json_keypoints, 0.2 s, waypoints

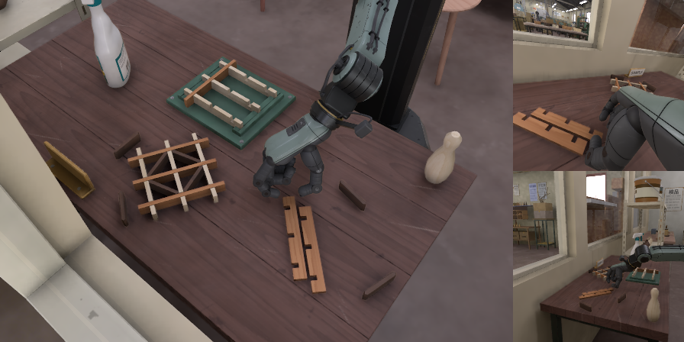R 709 81 29, 34 22 -91, 59 -80 3, 20, tips 22 29 129, 23 83 130, 8 52 90, -13 48 79. Base. Camera 1151 296 777, -50 -33 -80, -52 85 -2
{"arm": {"points": [667.8, 54.4, 138.5, 697.4, 96.9, 28.5, 720.9, 65.0, 29.6], "thumb": [22.5, 29.2, 128.8], "index": [22.8, 83.4, 130.2], "middle": [7.8, 52.5, 89.8], "ring": [-13.4, 48.3, 79.4]}, "base": [0.0, 0.0, 0.000]}

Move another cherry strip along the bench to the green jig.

{"arm": {"points": [667.7, 53.5, 134.5, 697.2, 96.0, 24.4, 720.8, 64.0, 25.5], "thumb": [22.6, 29.0, 128.9], "index": [22.9, 83.7, 130.3], "middle": [7.8, 52.5, 89.3], "ring": [-13.4, 48.3, 79.5]}}
